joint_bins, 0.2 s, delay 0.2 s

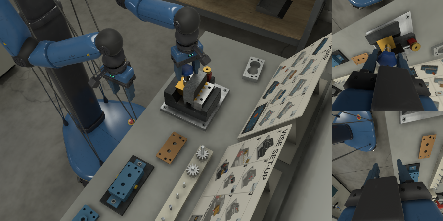R joints -24 2 113 0 -114 -74, 403 -72 171, 1 0 -100, 99 15 1, 52. L joints -12 17 93 0 -110 167, 519 123 171, -1 0 -100, 42 91 0, 55. Torso joints 844. Base. Camera 953 -448 973, -40 41 -82, 77 63 -6

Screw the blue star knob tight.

128 128 128 128 128 128 141 128 128 128 128 128 128 101 128 128 128 128
